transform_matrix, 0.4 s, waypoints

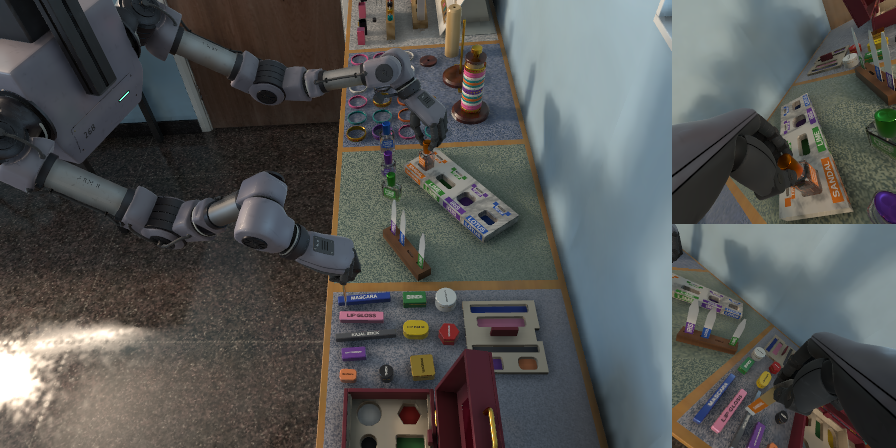R 668 -129 218, 9 4 -100, 91 40 9, 0, tips 15 40 124, 21 53 125, 5 50 125, -12 43 56, -28 40 51. L 690 393 106, 8 -7 -99, -94 33 -10, 13, tips 15 -32 124, 22 -62 125, 5 -58 125, -11 -55 122, -30 -56 110. Base. Camera 971 -648 1083, -32 56 -77, 92 38 -11
right matrix: -0.406 0.910 0.086 0.668 0.914 0.404 0.036 -0.129 -0.002 0.093 -0.996 0.218; gripper: 0.000; thumb: 0.015 0.040 0.124; index: 0.021 0.053 0.125; middle: 0.005 0.050 0.125; ring: -0.012 0.043 0.056; little: -0.028 0.040 0.051
left matrix: -0.336 -0.938 0.085 0.690 -0.941 0.331 -0.069 0.393 0.036 -0.103 -0.994 0.106; gripper: 0.013; thumb: 0.015 -0.032 0.124; index: 0.022 -0.062 0.125; middle: 0.005 -0.058 0.125; ring: -0.011 -0.055 0.122; little: -0.030 -0.056 0.110
base: 0.000 0.000 0.000

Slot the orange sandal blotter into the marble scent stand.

right matrix: -0.406 0.910 0.086 0.730 0.914 0.404 0.036 -0.128 -0.002 0.093 -0.996 0.210; thumb: 0.015 0.052 0.120; index: 0.021 0.047 0.123; middle: 0.005 0.045 0.123; little: -0.027 0.039 0.051
left matrix: -0.336 -0.938 0.084 0.689 -0.941 0.331 -0.069 0.393 0.037 -0.102 -0.994 0.105; gripper: 0.015; thumb: 0.015 -0.030 0.124; index: 0.022 -0.063 0.125; middle: 0.005 -0.059 0.125; ring: -0.011 -0.056 0.122; little: -0.030 -0.057 0.110
